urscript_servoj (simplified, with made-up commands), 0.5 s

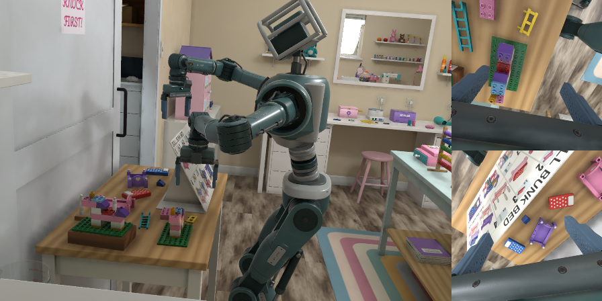R joints 103 19 -90 83 -78 96 96, 483 -47 335, -1 0 -100, 51 86 -1, 110. L joints 66 73 -79 135 -103 87 -19, 308 266 170, -1 1 -100, -99 -15 0, 110. Torso joints 425. Base. Camera -21 1631 638, 17 -96 -24, -98 -19 8
right: servoj([1.8030, 0.3237, -1.5697, 1.4520, -1.3553, 1.6752, 1.6739])
right: rq_move(0)
left: servoj([1.1588, 1.2704, -1.3802, 2.3610, -1.8009, 1.5251, -0.3361])
left: rq_move(1)
set_torso([0.425])
set_base([0.000, 0.000, 0.0000])

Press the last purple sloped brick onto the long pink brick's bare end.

halt
